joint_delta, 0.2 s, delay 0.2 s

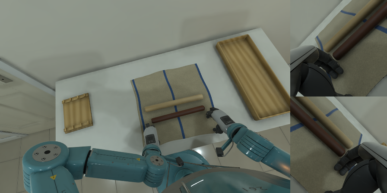R joints -6 24 -42 133 -17 -82 47, 305 -123 875, 2 0 -100, 100 1 2, 45, tips 15 17 124, 21 77 126, 4 77 125. L joints 71 38 -125 134 5 -88 117, 304 145 875, 2 0 -100, -100 -1 -2, 45, tips 14 -17 124, 21 -77 126, 5 -78 125. Torso joints 388. Base. Camera 240 126 1542, 37 2 -93, -22 -97 -10

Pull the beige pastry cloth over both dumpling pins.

R497503500496497509503491t500504501i500495500m500495500 L497500498495495502501491t501496501i500506500m500505500 T499 B500500500
